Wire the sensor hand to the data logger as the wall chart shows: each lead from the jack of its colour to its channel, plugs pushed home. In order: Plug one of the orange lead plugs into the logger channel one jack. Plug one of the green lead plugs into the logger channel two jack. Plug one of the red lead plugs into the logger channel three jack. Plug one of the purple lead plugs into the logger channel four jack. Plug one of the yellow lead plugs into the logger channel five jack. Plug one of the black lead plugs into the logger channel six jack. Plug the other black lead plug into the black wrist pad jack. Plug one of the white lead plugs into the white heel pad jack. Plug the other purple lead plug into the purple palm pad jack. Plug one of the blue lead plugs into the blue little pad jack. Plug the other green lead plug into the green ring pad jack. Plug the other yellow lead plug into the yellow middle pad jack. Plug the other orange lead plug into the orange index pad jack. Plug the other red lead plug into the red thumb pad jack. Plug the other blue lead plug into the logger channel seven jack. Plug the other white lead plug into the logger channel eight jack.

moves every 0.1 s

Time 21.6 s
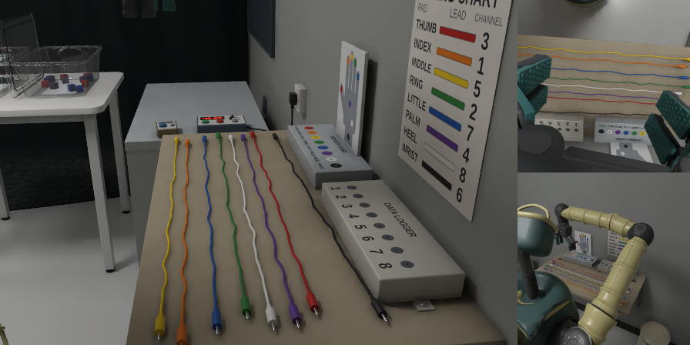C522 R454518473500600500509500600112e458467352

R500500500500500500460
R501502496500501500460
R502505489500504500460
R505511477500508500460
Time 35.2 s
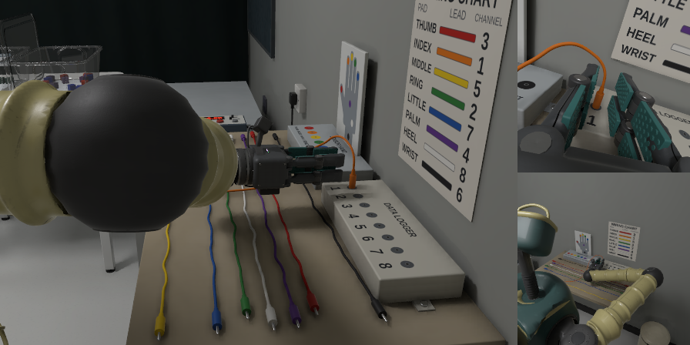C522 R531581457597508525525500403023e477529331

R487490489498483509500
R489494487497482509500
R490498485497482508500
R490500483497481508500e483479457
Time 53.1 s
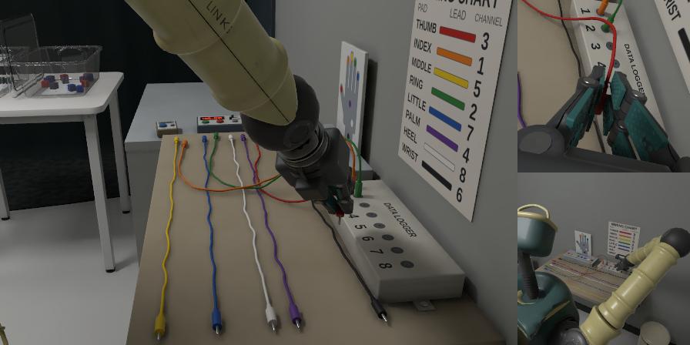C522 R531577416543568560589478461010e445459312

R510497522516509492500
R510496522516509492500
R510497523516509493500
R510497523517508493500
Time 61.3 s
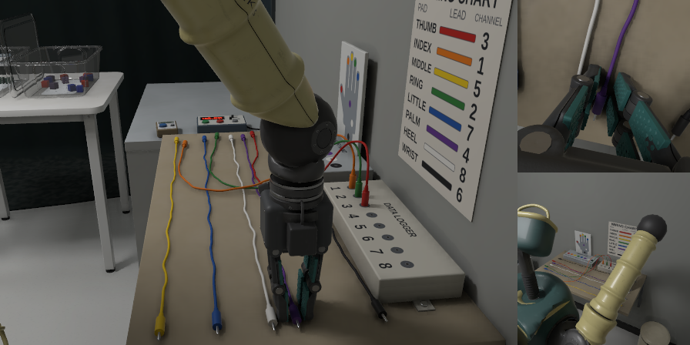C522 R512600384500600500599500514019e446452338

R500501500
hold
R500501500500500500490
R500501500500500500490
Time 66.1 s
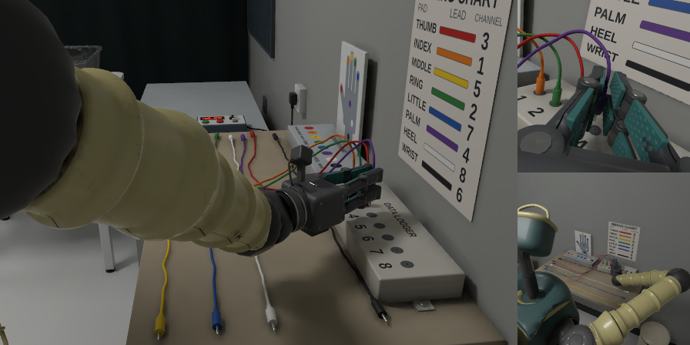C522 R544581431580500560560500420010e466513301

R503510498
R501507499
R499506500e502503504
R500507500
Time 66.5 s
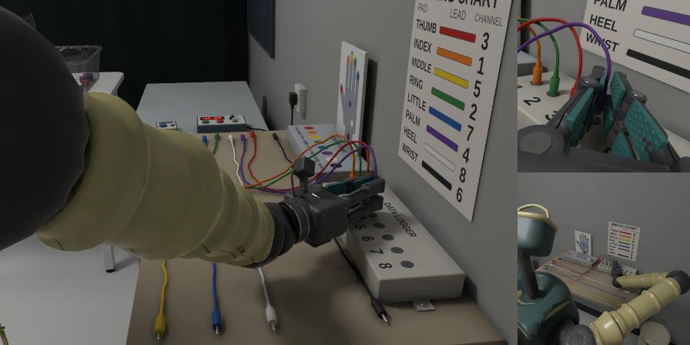C522 R544584430580500560560500420010e467516301

R500509501
R500511500
R500511500
R500512501
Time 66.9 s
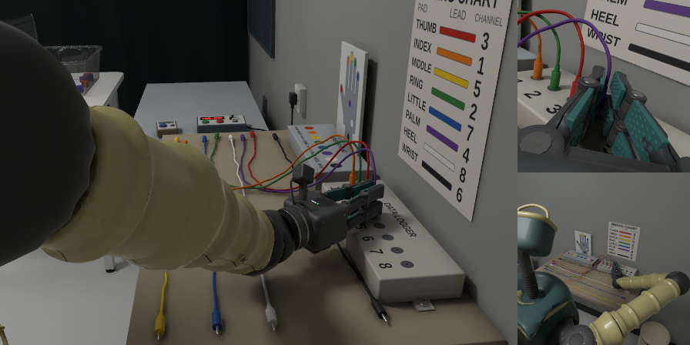C522 R544587430580499560560500420010e467518302

R500510501
R500508501
R500504501
R500500501
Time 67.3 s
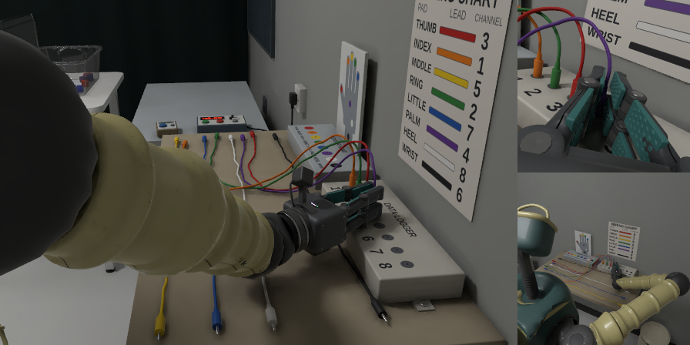C522 R544587430580499560560500420010e467519302

R500499501
hold
hold
R500499500500500500514
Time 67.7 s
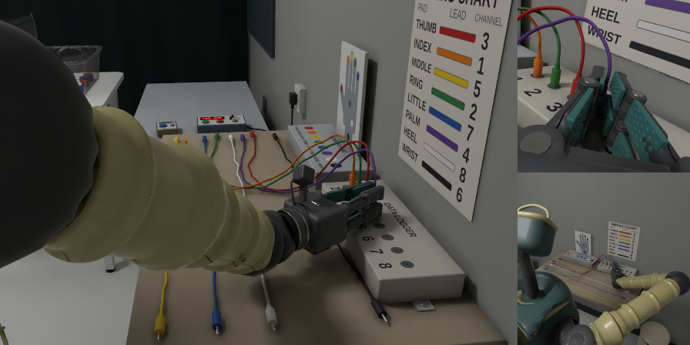C522 R544587430580500560560500420010e467518302

R500499500500500500513
hold
hold
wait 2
R495498497
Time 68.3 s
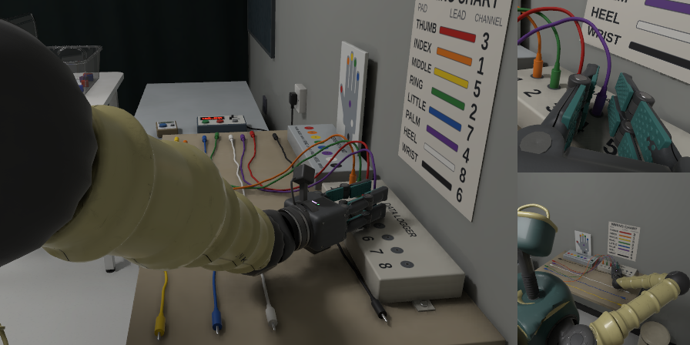C522 R544587430580500560560500420023e467518302

R489495492499499501500
R482488485496496503500
R478482480493493504500
R476482479490491506500e476455475
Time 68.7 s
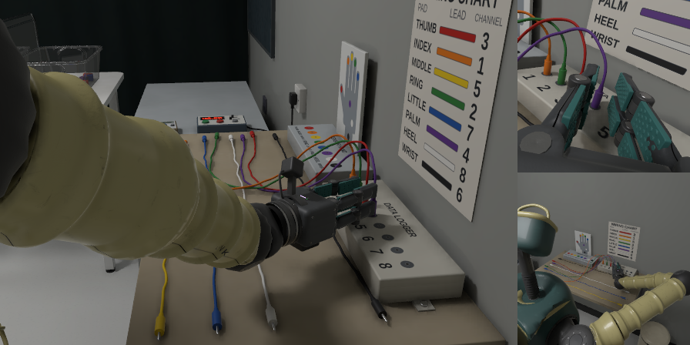C522 R539584426578505562563498422023e462509294

R476486481488489508500e474452479
R475492483487488508500e475458481
R474498483487488508500e476465483
R473501483487488508500
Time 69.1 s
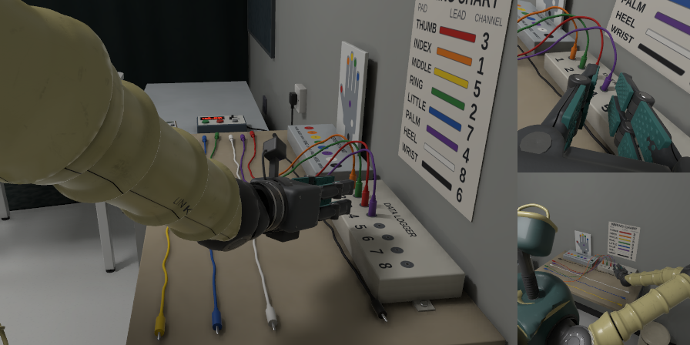C522 R527579416564526572576492435023e452492285

R473502483486488508500
R472501484486488507500
R472501483485488507500
R472502483485488507500
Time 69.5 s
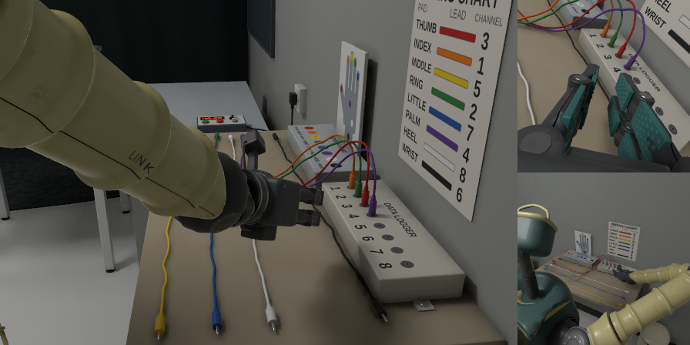C522 R515580409548547574587489451023e442480280

R473501483485488507500
R472502482484489506500
R471502482484489505500
R472501482484489505500
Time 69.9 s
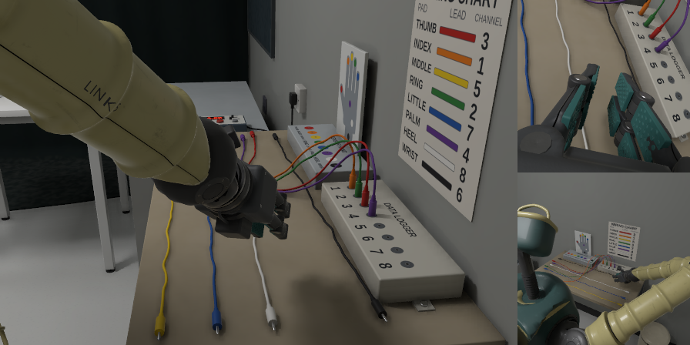C522 R503580401532566568594487469023e434468281

R472502482483490505500
R471502481483491505500e485467518
R471501482483491505500
R471501481482491504500
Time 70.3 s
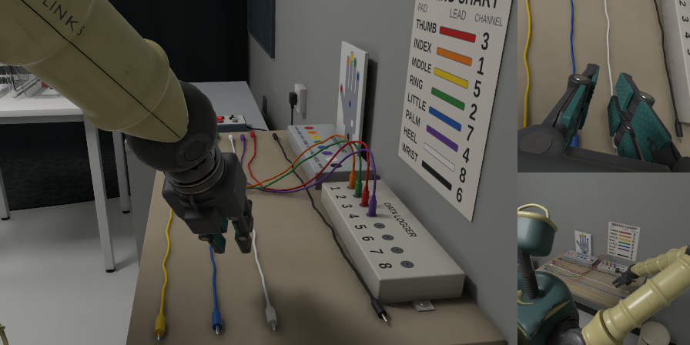C522 R490581393518582554598488485023e427454287

R471502480482491504500
R471501481482492504500
R471501481481493504500
R473502481481493504500e487470541
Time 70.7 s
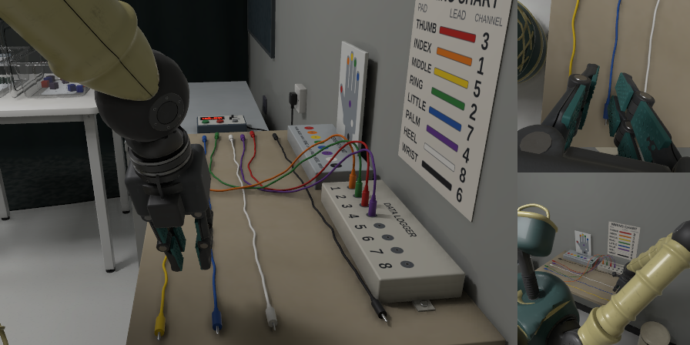C522 R478581384509594533600491499023e420440301

R474505483481494504500e491475542
R481511486482494504500e500480550
R487516490483494504500e508486555
R494516495486496503500e512494548
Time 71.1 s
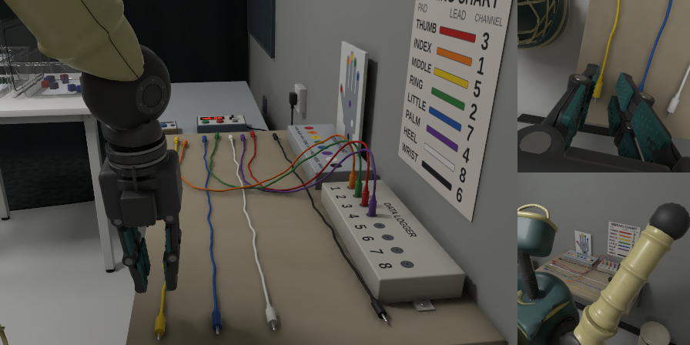C522 R469585378503599512600496509023e419431320

R499513498491498502500e511499534
R500507499495499501500e507500519
hold
hold
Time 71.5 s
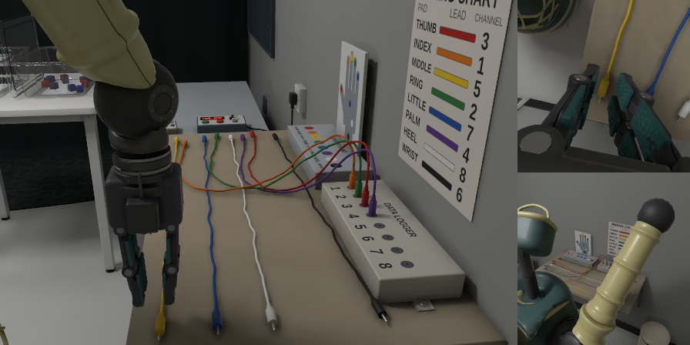C522 R469589377500600500599500512023e422431329

hold
R501510501
R502519501
R503521501
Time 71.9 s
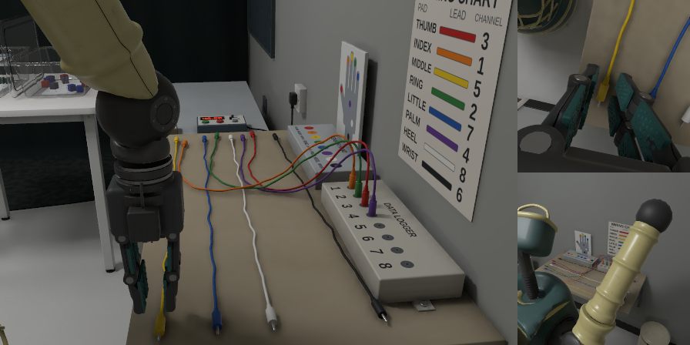C522 R469593378500600500599500512023e425433332

R502519500
R500514500
R500510501e507506503
R500505501e504504499
